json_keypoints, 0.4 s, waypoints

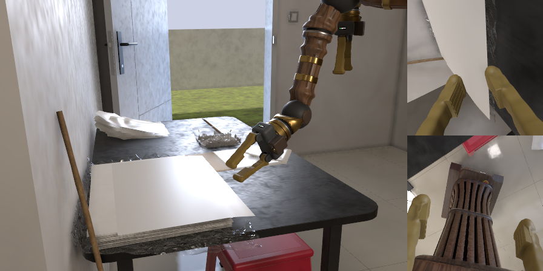R 361 51 261, 0 0 -100, 0 -100 0, 100. L 508 414 60, 39 78 -49, -21 -44 -87, 26. Camera 176 1110 345, 50 -83 -26, -86 -51 -2
{"right": {"points": [361.3, 50.8, 381.2, 361.0, 110.6, 261.1, 361.0, -9.4, 261.4]}, "left": {"points": [461.2, 320.4, 118.8, 503.0, 404.0, 40.1, 512.8, 424.1, 80.2]}}

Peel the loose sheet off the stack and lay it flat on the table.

{"right": {"points": [361.4, 51.3, 381.1, 361.2, 111.1, 261.0, 361.3, -8.9, 261.2]}, "left": {"points": [459.6, 318.1, 98.8, 500.5, 402.1, 20.0, 510.3, 422.3, 60.0]}}
